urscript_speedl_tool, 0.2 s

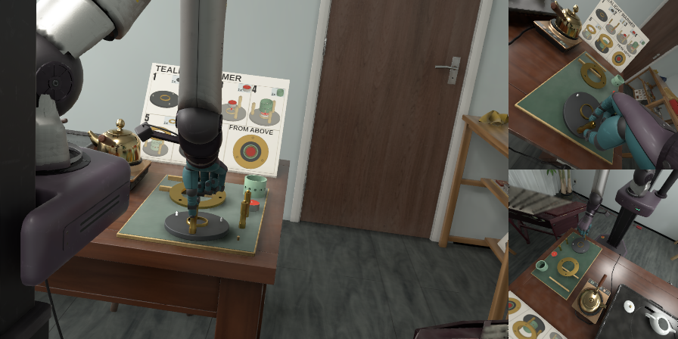R -73 412 1086, 1 100 4, 8 -4 100, 8, tips 16 31 124, 16 62 126, 7 45 70, -10 40 63, -22 41 56. Camera 1271, 3 28 96, 99 -11 0

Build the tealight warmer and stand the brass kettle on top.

speedl(in_tool([0.000, 0.000, 0.000, 0.00, 0.00, 0.00]), a=5)
rq_move(244)
set_thumb([-0.043, 0.021, 0.003])
set_index([0.043, -0.016, 0.002])
set_middle([0.000, 0.000, 0.000])
set_ring([0.000, 0.000, 0.000])
set_little([0.000, 0.000, 0.000])
